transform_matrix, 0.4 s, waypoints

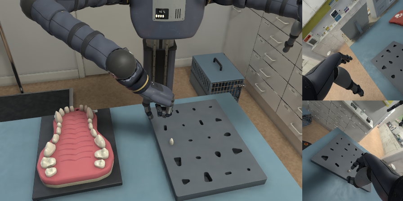R 521 -76 130, -1 -1 -100, -12 99 -1, 13, tips 15 27 125, 15 67 126, 6 43 74, -10 40 66, -22 39 59. L 546 274 324, 0 0 -100, -100 0 0, 96, tips 15 12 123, 21 -106 124, 4 -106 125, -13 -107 122, -28 -104 102. Base. Camera 1133 -159 682, -77 8 -63, 8 100 2
right matrix: -0.993 -0.116 -0.010 0.521 -0.116 0.993 -0.013 -0.076 0.012 -0.012 -1.000 0.130; gripper: 0.013; thumb: 0.015 0.027 0.125; index: 0.015 0.067 0.126; middle: 0.006 0.043 0.074; ring: -0.010 0.040 0.066; little: -0.022 0.039 0.059
left matrix: 0.000 -1.000 0.000 0.546 -1.000 0.000 0.000 0.274 0.000 0.000 -1.000 0.324; gripper: 0.096; thumb: 0.015 0.012 0.123; index: 0.021 -0.106 0.124; middle: 0.004 -0.106 0.125; ring: -0.013 -0.107 0.122; little: -0.028 -0.104 0.102
base: 0.000 0.000 0.000

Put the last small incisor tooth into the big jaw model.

right matrix: -1.000 0.031 -0.001 0.543 0.031 1.000 -0.003 -0.034 0.001 -0.003 -1.000 0.089; middle: 0.006 0.043 0.073; little: -0.021 0.040 0.058
left matrix: 0.000 -1.000 0.000 0.546 -1.000 0.000 -0.001 0.274 0.001 0.000 -1.000 0.324
